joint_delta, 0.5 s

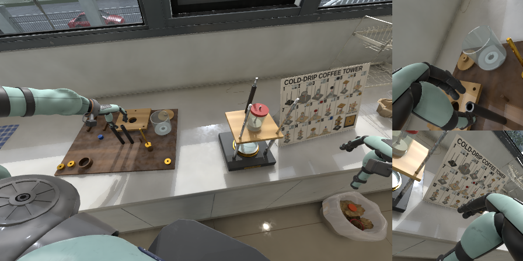R joints 64 84 -44 143 95 -99 107, 398 -225 1054, 0 0 -100, 100 0 0, 81, tips 13 -10 103, 18 89 104, 3 90 105. L joints 58 114 -87 110 118 -18 -10, 391 501 932, 0 -1 -100, -98 18 0, 30, tips 13 -18 105, 20 -60 106, 5 -61 106. Torso joints 261. Base. Head 22 45. Camera 122 32 1384, 58 27 -77, 37 -93 -4

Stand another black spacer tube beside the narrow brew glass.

Rt500500500 L479471488485473541495499t500500500i500500500 B500500500
